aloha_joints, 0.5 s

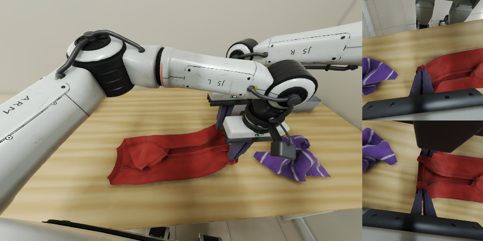R joints 116 18 -120 85 -61 75 43, 490 -92 87, -3 -1 -100, -22 97 0, 5. L joints 101 -9 -93 84 -82 88 -75, 367 -122 88, 5 1 -100, -22 98 0, 3. Torso joints 278. Base. Head 9 46. Camera 150 12 449, 69 10 -72, 15 -99 0
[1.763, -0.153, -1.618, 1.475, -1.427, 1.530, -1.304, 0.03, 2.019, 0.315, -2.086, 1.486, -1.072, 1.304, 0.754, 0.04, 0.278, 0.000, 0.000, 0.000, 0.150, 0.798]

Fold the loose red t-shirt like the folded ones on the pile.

[1.809, -0.086, -1.568, 1.547, -1.387, 1.568, -1.291, 0.00, 2.058, 0.271, -2.045, 1.451, -1.032, 1.366, 0.773, 0.03, 0.278, 0.000, 0.000, 0.000, 0.150, 0.798]
